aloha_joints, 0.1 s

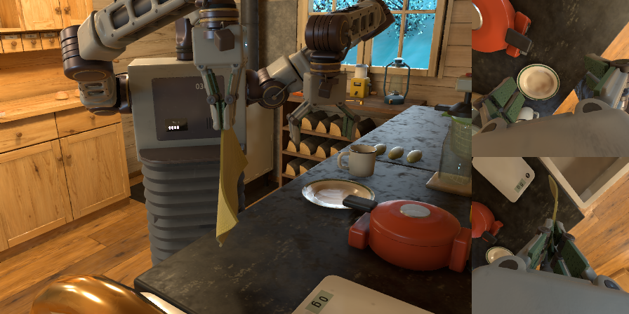R joints 115 -1 -86 46 102 -106 66, 642 61 1214, 9 1 -100, -28 -96 -3, 3. L joints -16 126 32 116 126 -84 40, 458 296 1106, 0 0 -100, 0 -100 0, 112. Torso joints 280. Camera 1309 7 1383, -94 10 -34, 12 99 -3
[-0.285, 2.204, 0.560, 2.029, 2.198, -1.473, 0.697, 1.00, 2.011, -0.025, -1.500, 0.806, 1.788, -1.842, 1.159, 0.03, 0.280]

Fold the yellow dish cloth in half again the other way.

[-0.285, 2.204, 0.560, 2.029, 2.198, -1.473, 0.697, 1.00, 2.009, -0.050, -1.505, 0.755, 1.774, -1.836, 1.288, 0.00, 0.280]
